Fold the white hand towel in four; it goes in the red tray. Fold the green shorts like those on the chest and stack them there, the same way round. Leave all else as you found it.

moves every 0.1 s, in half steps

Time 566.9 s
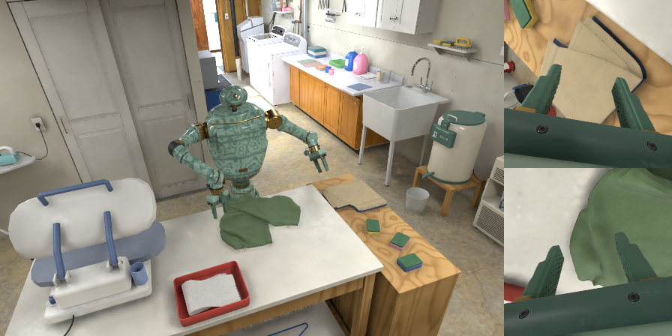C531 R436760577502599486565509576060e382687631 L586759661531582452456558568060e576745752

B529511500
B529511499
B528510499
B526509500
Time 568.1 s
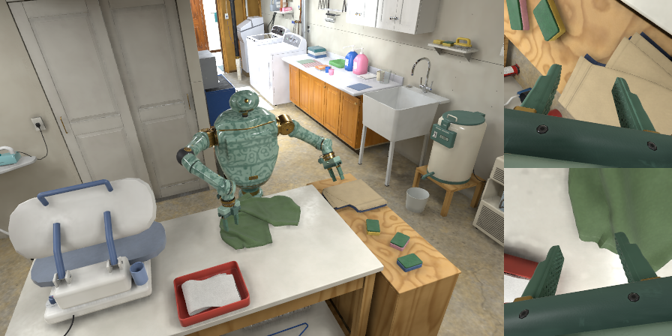C531 R451760554502599487565509576060e397687607 L601759636531582452456558569060e592745728

hold
hold
hold
hold
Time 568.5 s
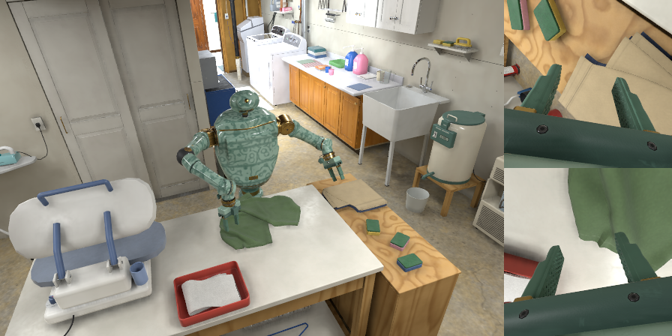C531 R451760554502599486565509576060e397687607 L601759636531582451456558569060e592745728

hold
L500498502
hold
hold
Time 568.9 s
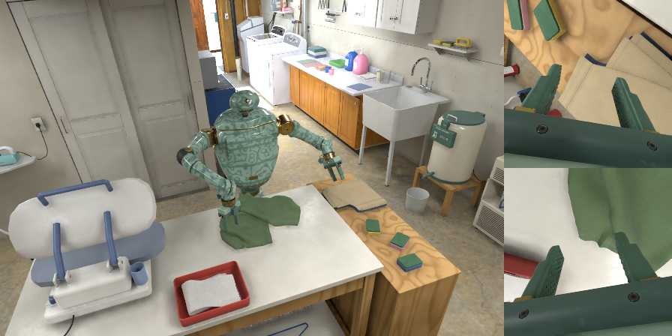C531 R451760554502599486565509576060e397687607 L601759637531582451456558569060e592745728

R501510496504502499480
R501522490508506499500
R501538482510508499500
R501548478510510497500
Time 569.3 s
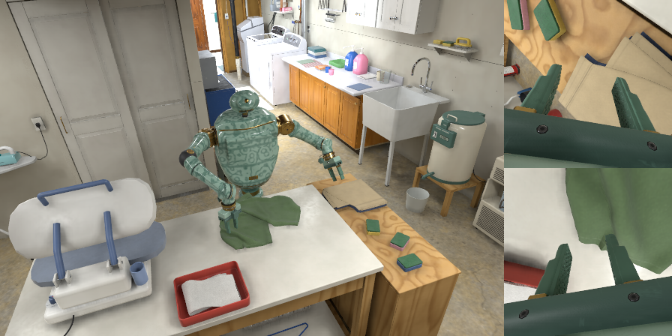C531 R451765551503600491567504574040e401691606 L601759637531582451456558569060e592745728

R501556482508508497500
R500558486506506499500
R501556490
R501556494
